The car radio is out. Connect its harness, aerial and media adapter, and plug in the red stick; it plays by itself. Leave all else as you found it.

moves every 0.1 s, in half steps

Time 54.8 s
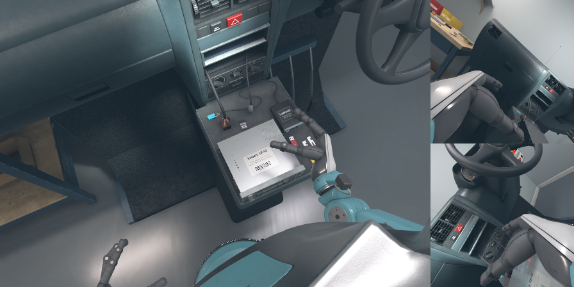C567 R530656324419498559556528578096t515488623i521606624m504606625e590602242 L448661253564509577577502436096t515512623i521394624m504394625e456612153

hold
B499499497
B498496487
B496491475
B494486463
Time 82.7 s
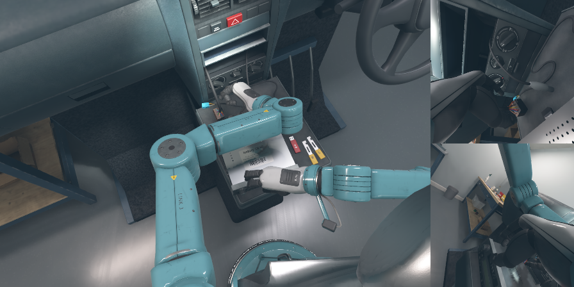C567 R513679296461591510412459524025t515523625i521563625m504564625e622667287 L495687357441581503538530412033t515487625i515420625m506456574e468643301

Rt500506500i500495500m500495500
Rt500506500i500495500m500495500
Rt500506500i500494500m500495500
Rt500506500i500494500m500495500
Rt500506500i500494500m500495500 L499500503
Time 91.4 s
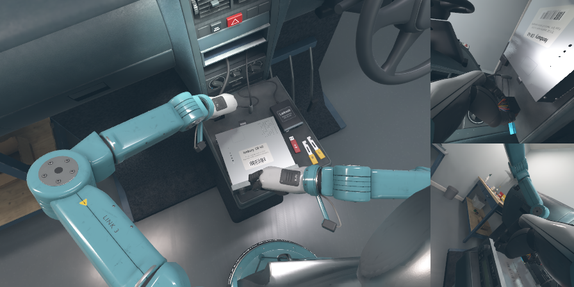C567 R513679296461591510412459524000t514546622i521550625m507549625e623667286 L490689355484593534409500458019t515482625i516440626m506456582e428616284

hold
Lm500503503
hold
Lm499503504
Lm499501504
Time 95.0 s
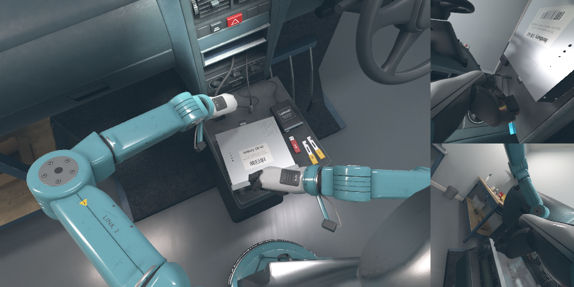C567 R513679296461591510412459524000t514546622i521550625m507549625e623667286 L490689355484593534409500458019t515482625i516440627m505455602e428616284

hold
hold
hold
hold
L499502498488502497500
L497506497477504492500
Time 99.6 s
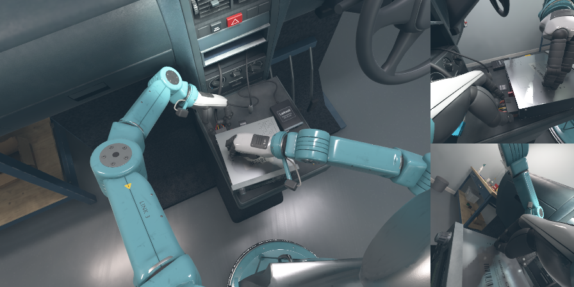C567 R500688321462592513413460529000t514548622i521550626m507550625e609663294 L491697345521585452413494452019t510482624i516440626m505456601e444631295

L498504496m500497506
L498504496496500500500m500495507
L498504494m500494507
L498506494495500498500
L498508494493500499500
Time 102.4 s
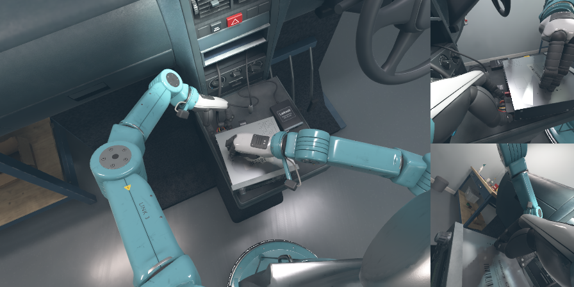C567 R500688321462592513413460529000t514548622i521551626m507550625e608663294 L492697343523583449413493450019t509481624i516440627m505455601e444632294

hold
L498512496
L500512494495500498500
L501514491493500499500
L502516488493502499500
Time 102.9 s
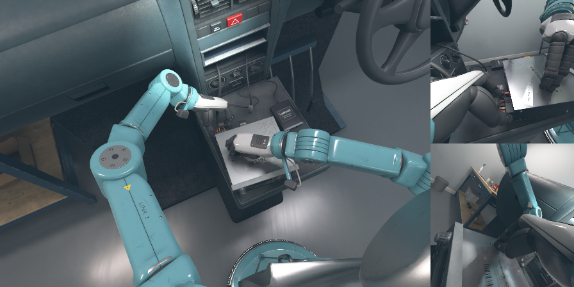C567 R500688321462592513413460529000t514548622i521551626m507550625e608663294 L492697343523582448414493450019t508481624i516440626m505455601e444632294

L501516487492502497500
L501518487490502498500
L502518484
L503520481493500499500
L503520481493500499500
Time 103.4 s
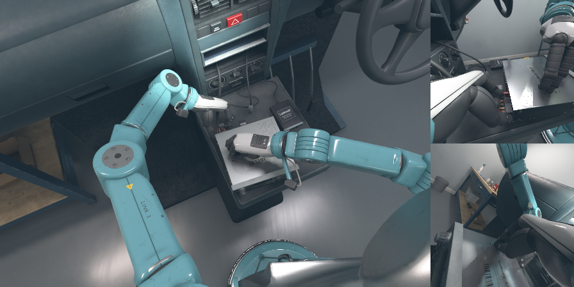C567 R500688322462592513413460529000t514548622i521551626m507550624e608663294 L492698342525580445414492450019t507481624i516440627m505455601e444633295

L503518481493502499500
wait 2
L503518481
hold
L502516484498502501500
L501514487501502502500
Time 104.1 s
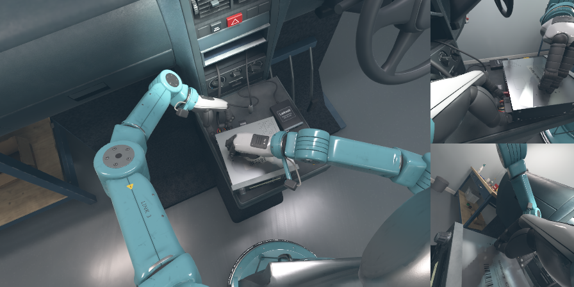C567 R499688322462592513413460529000t514548622i521551626m507550624e608663294 L492698342525580445414492450019t507481624i516440627m505455601e445633295

L501514491503502501500m500499505
L500512496503502501500
L497510499503502501500m500499505
L496508502503502501500m500498505
L496508502503500501500m500497506
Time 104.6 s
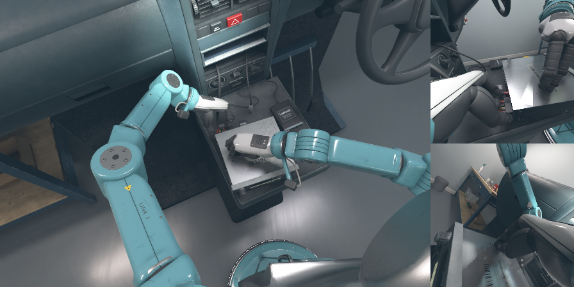C567 R500688322462592513413460529000t514548622i521551626m507550625e608663294 L492698342523582448413493451018t508481624i516440626m505456603e444633294

Lm501496506
L496508502
hold
hold
L496506502502500499500t507472493i504528488m501498503
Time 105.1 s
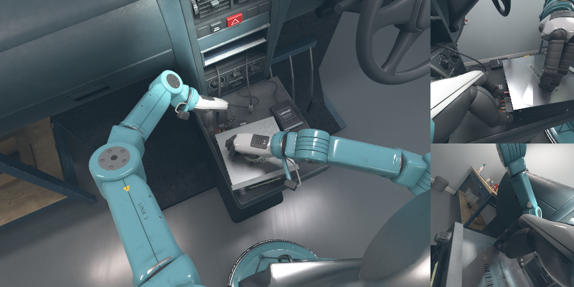C567 R500688322462592513413460529000t514548622i521551626m507550625e608663294 L492698343523583449414493450018t509481624i517440627m505456603e443633294

L494504502503500501500t502490499i501510497m500499501
L491502504505500502500t500501500i500499500m501500500
L489498505508500503500i499498500m501500500
L487496510515500505500t500502499i499499499m500501500
L487492514520502507500i499500499
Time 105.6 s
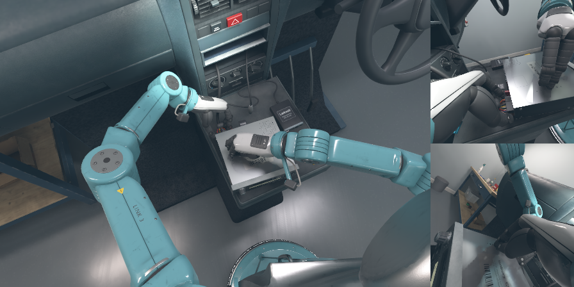C567 R499688322462592513413460529000t514548622i521551626m507550624e608663294 L491697343521587455414495450022t510483624i517435627m505456603e440631292

L491476510523506508500t501503500i499495498m499503491
L500460506525510509500t504506500i499486498m500503484
L504450505528514510500t504503501i498487500m500501481
L505446502530516509500t503500500i498492500m500499484
L505448502529516507500t502496500i499498500m501500492
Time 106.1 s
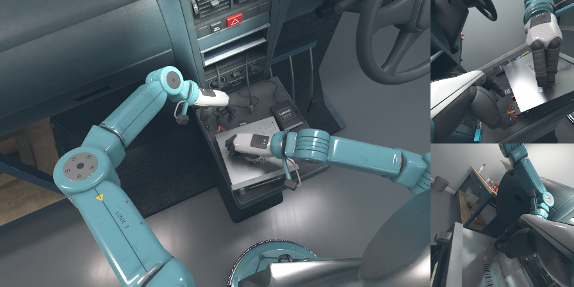C567 R499688322462592513413460529000t514548622i521551626m507550624e608663294 L490687345510597476409499458031t513487624i516425626m505457583e432623288

L504456500525514507500t501495500m501499494e482466488
Re500502500 L503474501513510505500t501496500m501499495
hold
L499502503500500500500m500500498
hold
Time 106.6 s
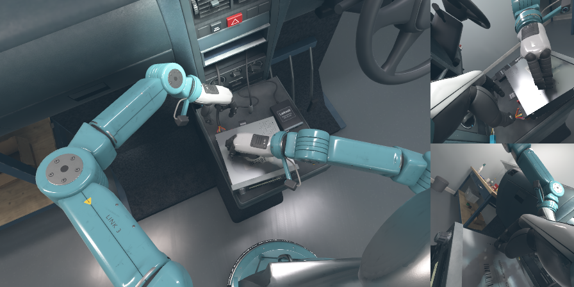C567 R499688322462592513413460529000t514548622i521551626m507550624e609662294 L491681346505599487407500464027t515483624i515424625m506456575e430618286

hold
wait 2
L499506503
L497506503
hold
hold
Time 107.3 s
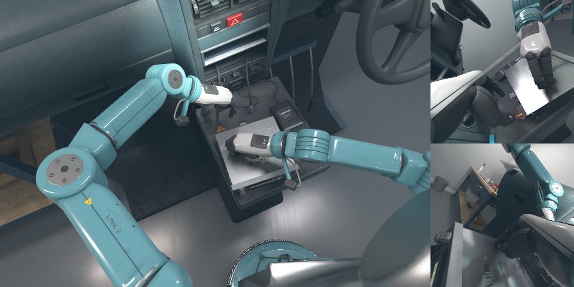C567 R499688322462592513413460529000t514548622i521551626m507550624e609662294 L491681346505599487407500464027t515482624i515424625m506456575e430618286

hold
Li500499500
Lt500507502i500491502m500500510
Lt500517502i502484502m499486534
Lt501523500i503479500m498463546
Lt501522497i504483498m498443536
Li504487497m500458516
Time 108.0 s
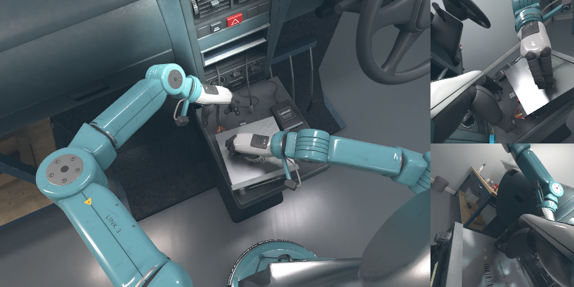C567 R499688322462592513413460529000t514548622i521551626m507550624e609662294 L491681346505599487407500464079t515505625i518401626m504422623e430618286

Lm500476502
Lm500488499
hold
hold
hold
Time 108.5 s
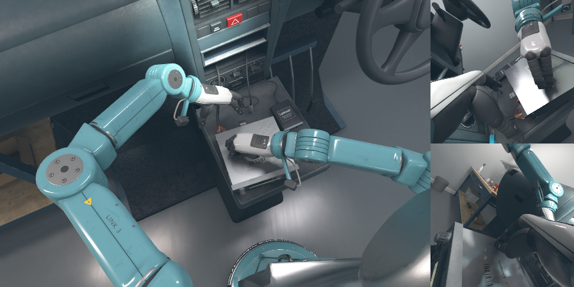C567 R499688322462592513413460529000t514548622i521551626m507550624e609662294 L491681346505599487407500464096t515512623i521395624m504394625e430618286

hold
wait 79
R500512500 L517498504508500503500t500492501i500503501m500504500
R504492500 L539492505518498507500t500486501i500509501m500510500
R520478502 L554484505526496511500t500484501i500511501m500513500
R543468504 L561482505531496513500t500487500i500511499m500513500
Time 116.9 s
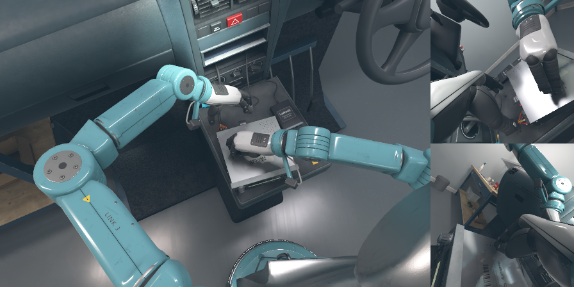C567 R501686322464593512412462530000t514547622i521550626m507550625e610661295 L497679347500600499407500462080t516499624i521404626m504403625e430616287

R565480505 L560488507531496513500t500487500i500510499m500513500
R581494507 L555498512531494511500t500486500i500511500m500512500e525470522
R588502508 L549512518530492509500t500486500i500514500m500512500
R586502509 L541522526529490507500t500489500i500513500m500512500
R570508507 L531530528526488504500t500497500i500512500m500512500
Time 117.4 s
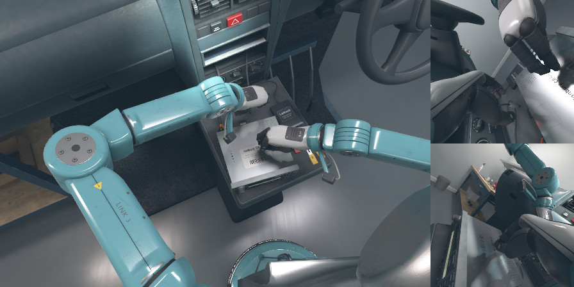C567 R522683323464593512413462530000t514547622i521550626m507550625e630657293 L511680352489596526410502457041t515479624i521423625m504423625e437611293

R550514505 L522528526522488501500t500499500i500504500m500505500
R527522502 L510518518t500498500i500504500m500504500
R509526501
R502528499 Lt500495499i500504499
R500526500 Lt500499500i500501500
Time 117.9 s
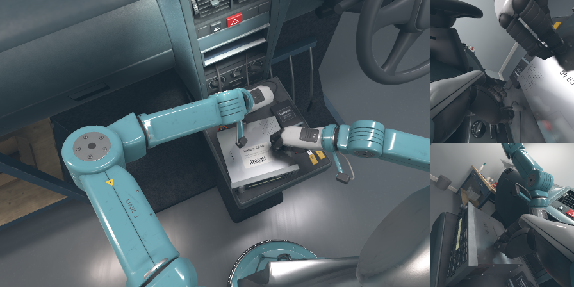C567 R529687324464592512413462530000t514547622i521550626m507550625e636657290 L514684356487593535412506453030t515476624i521431625m504431625e439616294

R500532500 L500502500t500496499i500502500m500501500
R500538500 Lt500490498i500506499m500504499
R500540500 L499504503500500500500t500501500i500499500m500499500
hold
Lm500498501
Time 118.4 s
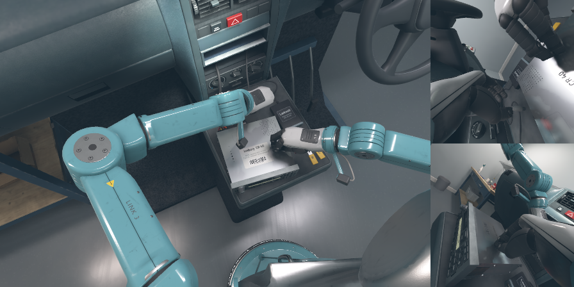C567 R529687324462592514413460529000t514548622i521551626m507550624e636657289 L514684356487593535412506453027t515473624i521432625m504431625e439617294

hold
L497504503
L495516509502502499500
L493530514501504497500
L494536516499504498500
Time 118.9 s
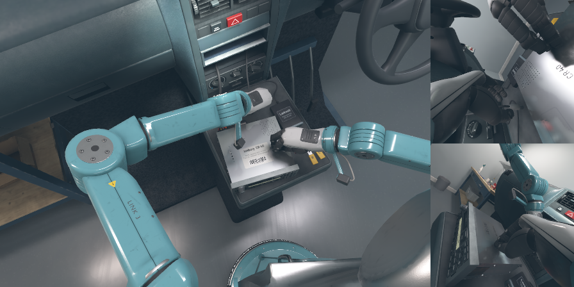C567 R529687324462592514413460529000t514548622i521551626m507550624e636658289 L513688357489593536411507454030t515475624i521431625m504431626e439618294

L494534516499504498500
L495530513
L496526510
L496522510
L495520509
